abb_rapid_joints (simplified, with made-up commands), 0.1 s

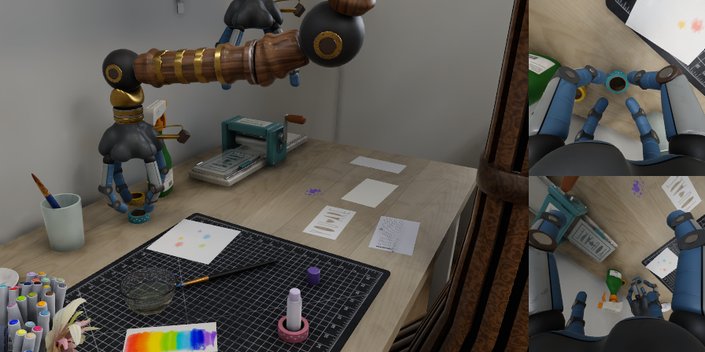R joints 35 46 -94 111 47 -102 -17, 521 -8 1038, 0 0 -100, 0 100 0, 195, tips 0 -110 179, 109 0 179, 0 109 179, -109 0 179. L joints -32 19 51 72 -14 -84 -25, 637 285 797, 0 0 -100, -99 16 0, 55, tips 0 37 179, 37 0 179, 0 -37 179, -37 0 179. Torso joints 602. Camera -100 965 1251, 48 -79 -38, -85 -52 1
T_ROB_R: MoveAbsJ [35.0,45.9,-93.8,110.8,46.9,-101.7,-17.3], v10, fine, tool0;
T_ROB_R: g_MoveTo 195.4;
T_ROB_R: Set_thumb [0.0,-109.6,178.9];
T_ROB_R: Set_index [109.4,0.0,179.0];
T_ROB_R: Set_middle [0.0,109.4,179.0];
T_ROB_R: Set_ring [-109.4,0.0,179.0];
T_ROB_L: MoveAbsJ [-31.5,18.5,50.7,72.1,-14.2,-84.0,-25.3], v10, fine, tool0;
T_ROB_L: g_MoveTo 55.0;
T_ROB_L: Set_thumb [0.0,37.4,178.7];
T_ROB_L: Set_index [37.0,0.4,178.6];
T_ROB_L: Set_middle [-0.2,-37.1,178.7];
T_ROB_L: Set_ring [-37.4,0.1,178.6];
Set_torso [601.7];

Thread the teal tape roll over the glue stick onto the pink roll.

T_ROB_L: MoveAbsJ [-31.2,18.7,50.6,71.2,-14.3,-83.3,-25.3], v40, fine, tool0;
T_ROB_L: Set_thumb [0.0,37.1,178.4];
T_ROB_L: Set_index [36.7,0.4,178.8];
T_ROB_L: Set_middle [-0.3,-37.7,178.3];
T_ROB_L: Set_ring [-37.3,0.1,178.0];
